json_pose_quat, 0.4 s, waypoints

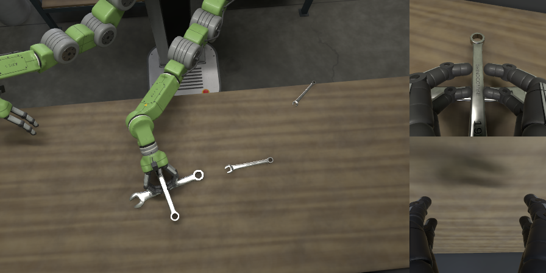R 560 -599 108, 34 0 -94, 0 100 0, 126, tips 18 -74 147, 18 74 147, -18 74 147, -18 -74 147. L 811 -85 43, 82 23 -53, 27 -96 0, 13, tips 18 15 131, 18 -15 130, -18 -15 130, -18 15 131. Camera 966 34 1153, -29 3 -96, 9 100 1
{"right": {"position": [0.560, -0.599, 0.108], "rotation": [0.174, 0.001, 0.985, -0.001], "gripper": 0.126, "thumb": [0.018, -0.074, 0.147], "index": [0.018, 0.074, 0.147], "middle": [-0.018, 0.074, 0.147], "ring": [-0.018, -0.074, 0.147]}, "left": {"position": [0.811, -0.085, 0.043], "rotation": [0.065, -0.866, -0.120, -0.481], "gripper": 0.013, "thumb": [0.018, 0.015, 0.131], "index": [0.018, -0.015, 0.130], "middle": [-0.018, -0.015, 0.130], "ring": [-0.018, 0.015, 0.131]}}

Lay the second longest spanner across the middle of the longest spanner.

{"right": {"position": [0.559, -0.598, 0.108]}, "left": {"position": [0.811, -0.085, 0.039], "rotation": [0.066, -0.866, -0.120, -0.480], "gripper": 0.018, "thumb": [0.018, 0.018, 0.131], "index": [0.018, -0.018, 0.131], "middle": [-0.018, -0.002, 0.121], "ring": [-0.018, 0.004, 0.123]}}
